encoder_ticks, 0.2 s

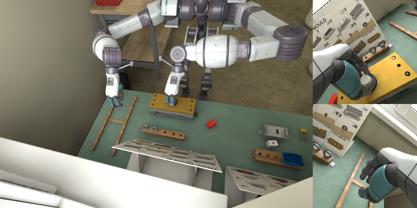R joints 100 63 -50 110 60 -81 40, 774 -346 142, 0 0 -100, 100 0 0, 20, tips 21 38 153, 34 78 154, 9 78 154. L joints 140 26 -100 116 63 -82 94, 694 -68 121, -1 0 -100, -100 0 1, 24, tips 21 -36 153, 34 -80 154, 8 -81 154. Torso joints 278. Base. Camera 1256 88 925, -52 -24 -82, -26 96 -11
3190,2762,1479,3304,2734,1124,2504,20,21,38,153,34,78,154,9,78,154,3645,2342,908,3369,2762,1117,3119,24,21,-36,153,34,-80,154,8,-81,154,278,0,0,2048

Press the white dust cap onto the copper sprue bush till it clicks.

3190,2762,1479,3304,2735,1123,2504,20,21,38,154,34,78,154,9,78,154,3644,2341,909,3367,2766,1115,3116,10,22,-43,151,33,-76,153,8,-79,153,278,0,0,2048
